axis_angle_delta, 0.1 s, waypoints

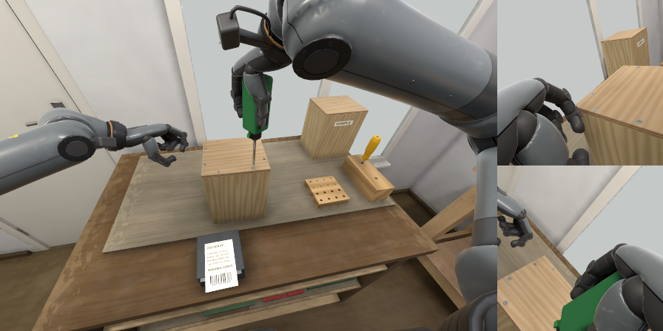R 460 -57 403, 3 1 -100, 95 30 3, 34, tips 5 19 122, 25 67 124, 6 74 124, -15 76 121. L 537 125 255, -2 -46 -89, -81 52 -25, 8, tips 17 -30 107, 25 -64 109, 6 -44 75, -13 -40 66. Base. Head -8 43. Camera 129 -11 575, 73 -10 -68, -14 -99 0

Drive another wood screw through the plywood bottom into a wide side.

right position: 0.1 0.0 -1.6; rotation: 0.19 0.92 -0.34 1.1; gripper: 2.0; thumb: 1.6 4.8 -2.0; index: -0.1 -2.3 -0.9; middle: 0.0 -1.5 -0.5; ring: 0.1 -0.8 -0.1
left position: 0.3 0.0 -0.1; rotation: -0.79 0.39 0.47 0.5; gripper: 0.9; thumb: 0.0 0.1 0.1; index: 0.0 0.0 0.0; middle: 0.0 0.0 0.0; ring: 0.0 0.0 -0.1
head: 0.0 -0.2
